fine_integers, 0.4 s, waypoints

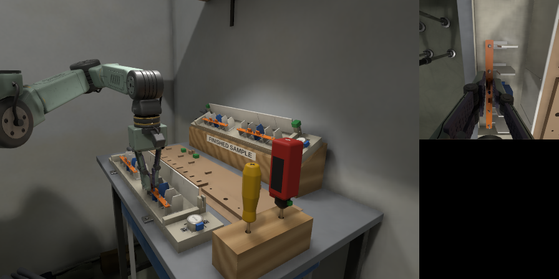R 522 -119 65, 0 0 -100, 100 -8 0, 12. Base. Camera 276 -690 339, 59 76 -26, 79 -61 1
52209,-11892,6499,23068,21298,42,1201,0,0,0

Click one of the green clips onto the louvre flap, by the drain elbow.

54350,-9653,10328,23218,21149,-65,2699,8,-4,-1
